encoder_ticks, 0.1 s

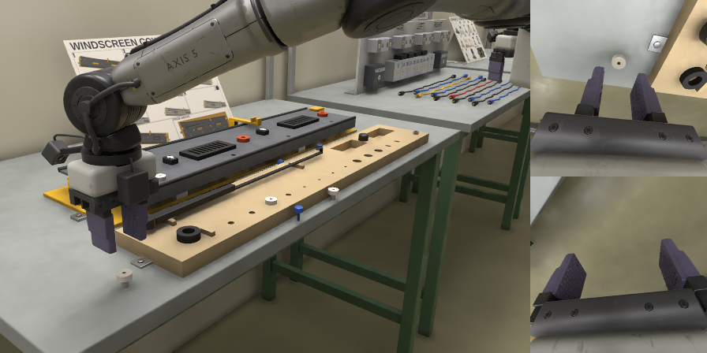R joints 66 54 -66 123 80 -101 65, 431 -241 153, 0 0 -100, 0 -100 0, 94. L joints 83 119 -114 70 105 -63 -24, 35 830 52, 0 0 -100, 49 -87 0, 36. Torso joints 376. Base. Camera -566 878 344, 87 -36 -34, -38 -93 2
2799,2659,1294,3446,2961,900,2791,94,2988,3402,753,2845,3242,1332,1775,36,376,0,0,2048

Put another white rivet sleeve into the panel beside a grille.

2800,2659,1294,3446,2961,899,2790,94,3010,3390,709,2829,3250,1356,1768,36,376,0,0,2048
